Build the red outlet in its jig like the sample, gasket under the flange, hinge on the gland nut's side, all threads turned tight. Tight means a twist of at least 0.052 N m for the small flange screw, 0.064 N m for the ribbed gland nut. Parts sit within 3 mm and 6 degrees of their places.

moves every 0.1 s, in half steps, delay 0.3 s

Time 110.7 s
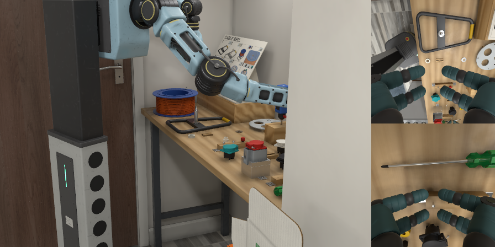C517 R593642583500600500407500464012t519486609i519515610m481514609r481486609e519566583 L506578721500600500595500531022t519519609i519481609m481481609r481519609e437518755

hold
hold
hold
Rt500505500i500495500m500495500r500505500
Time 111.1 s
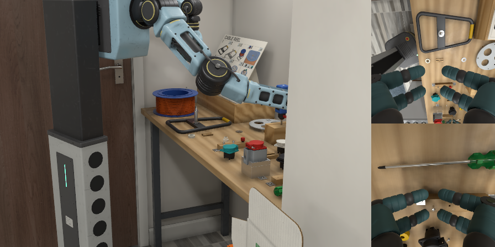C517 R593644583500600500407500464012t519486609i519515610m481514609r481486609e520567584 L506578721500600500595500531022t519519609i519481609m481481609r481519609e437518755

hold
Rt500505500i500495500m500495500r500505500
Rt500505500i500495500m500495500r500505500
R496498500t500505500i500495500m500495500r500505500
Rt500503500m500497500r500503500
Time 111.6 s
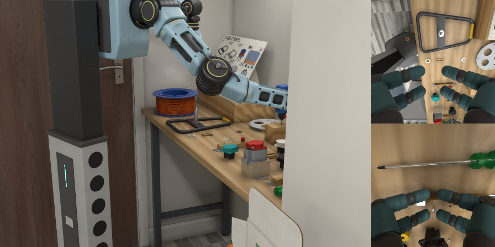C517 R593644583500600500407500464006t519489609i519512610m481511609r481489609e520567584 L506578721500600500595500531022t519519609i519481609m481481609r481519609e437518755

Rt500502498i500497498m500497498r500503498
Rt500502498i500496497m500497498r500504497
hold
Ri500497498r500503498
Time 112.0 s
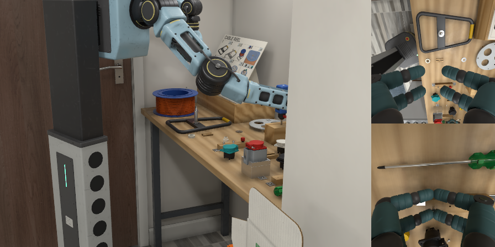C517 R593644583500600500407500464000t519494610i519507610m481507609r481493610e520567584 L506578721500600500595500531022t519519609i519481609m481481609r481519609e437518755

hold
Re503504510
R497492499
R496484500
